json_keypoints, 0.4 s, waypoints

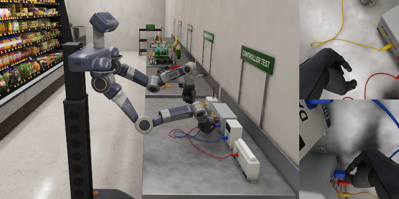R 698 -53 49, 64 75 -16, -16 -8 -98, 0, tips 12 43 124, 15 59 126, 6 45 63, -10 43 56, -22 42 51. L 592 86 128, 13 -54 -83, 7 -83 55, 11, tips 15 -28 125, 15 -65 126, 7 -44 74, -10 -41 66, -21 -39 60. Base. Camera 307 -1646 706, 1 95 -30, 100 0 1
{"right": {"points": [621.2, -143.0, 68.5, 699.6, -52.0, 59.2, 696.4, -53.5, 39.5], "thumb": [11.5, 43.3, 124.0], "index": [15.4, 58.7, 126.4], "middle": [6.3, 44.8, 62.7], "ring": [-9.8, 42.7, 55.6], "little": [-22.1, 42.0, 50.5]}, "left": {"points": [575.8, 150.0, 227.6, 592.9, 72.8, 136.1, 590.6, 98.8, 119.0], "thumb": [14.6, -28.4, 124.7], "index": [15.2, -65.4, 125.7], "middle": [6.5, -43.8, 74.0], "ring": [-10.0, -40.6, 66.4], "little": [-21.2, -38.7, 59.9]}, "base": [0.0, 0.0, 0.000]}

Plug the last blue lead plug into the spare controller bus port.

{"right": {"points": [632.8, -142.7, 72.3, 712.0, -52.3, 65.1, 709.1, -53.6, 44.9], "thumb": [17.3, 63.1, 116.0], "index": [20.6, 34.8, 117.2], "middle": [6.2, 44.8, 62.6], "ring": [-9.9, 42.2, 55.8], "little": [-21.4, 41.1, 51.3]}, "left": {"points": [577.2, 150.3, 226.4, 594.6, 72.9, 135.0, 592.2, 99.2, 117.7], "thumb": [14.6, -28.0, 124.7], "index": [15.1, -65.4, 125.7], "middle": [6.5, -43.9, 74.2], "ring": [-10.1, -40.6, 66.5], "little": [-20.9, -38.7, 59.9]}, "base": [0.3, 0.0, 0.001]}
